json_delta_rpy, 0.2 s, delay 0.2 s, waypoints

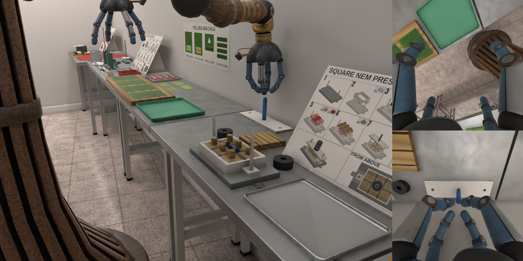R 772 -241 138, 9 -4 -100, 88 48 6, 28, tips 0 -24 179, 24 0 179, 0 23 179, -24 0 179. L 425 252 325, 0 0 -100, 0 -100 0, 195, tips 0 110 179, 110 0 179, 0 -110 179, -110 0 179. Base. Camera -236 -1057 424, 59 73 -34, 77 -63 -2

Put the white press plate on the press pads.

{"right": {"position": {"x": 3.7, "y": 1.2, "z": -8.8}, "rotation": {"roll": 0.4, "pitch": -0.7, "yaw": -0.1}, "grip": 0.15, "thumb": {"thumb_x": 0.0, "thumb_y": -0.4, "thumb_z": 0.0}, "index": {"index_x": -0.1, "index_y": 0.0, "index_z": 0.0}, "middle": {"middle_x": -0.1, "middle_y": 0.3, "middle_z": 0.1}, "ring": {"ring_x": -0.1, "ring_y": 0.0, "ring_z": 0.0}}, "left": {"position": {"x": -0.4, "y": 0.0, "z": 0.1}, "rotation": {"roll": 0.0, "pitch": -0.1, "yaw": 0.0}}, "base": {"forward": -0.6, "left": -0.5, "turn_left": 0.0}}
